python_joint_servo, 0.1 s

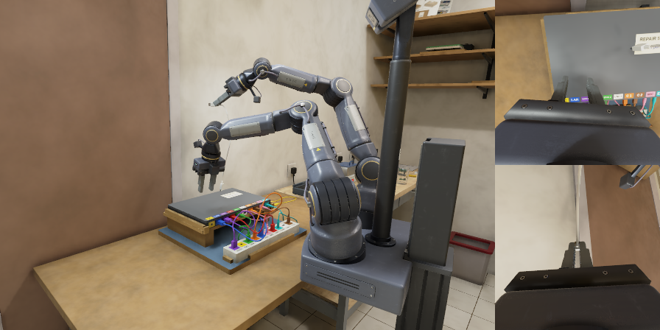R joints -14 31 32 61 128 -55 26, 635 -17 522, 77 25 -59, -30 95 0, 9. L joints -54 70 -86 84 -117 -68 132, 578 120 208, 25 -8 -97, -31 -95 0, 36. Torso joints 585. Base. Camera -185 984 543, 54 -81 -21, -83 -56 2
right.servo_j([-0.248, 0.534, 0.551, 1.069, 2.231, -0.959, 0.449])
right.gripper.move(0.009)
left.servo_j([-0.941, 1.213, -1.495, 1.461, -2.047, -1.192, 2.308])
left.gripper.move(0.036)
torso.move(0.585)
base.move(0.000, 0.000, 0.000)

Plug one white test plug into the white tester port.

right.gripper.move(0.000)
